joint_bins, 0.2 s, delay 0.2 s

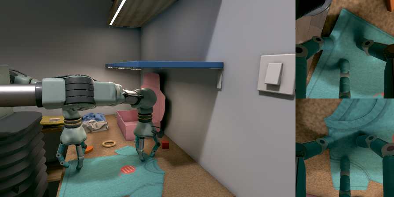R joints 92 -2 -112 40 -100 92 12, 640 -27 18, 1 -1 -100, -100 0 -1, 42, tips 0 -29 147, 25 15 147, -25 15 147. L joints 75 9 -85 114 -144 122 121, 364 -33 17, 0 0 -100, 50 87 0, 42, tips 0 29 146, 25 -15 147, -25 -15 147. Torso joints 265. Base. Camera 485 -735 385, 22 96 -17, 97 -23 1

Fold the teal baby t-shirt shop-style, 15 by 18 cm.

127 128 128 127 128 127 128 75 128 128 128 128 128 128 127 127 129 128 128 128 128 128 128 128 78 128 128 128 128 128 128 128 128 128 128 128 128 128
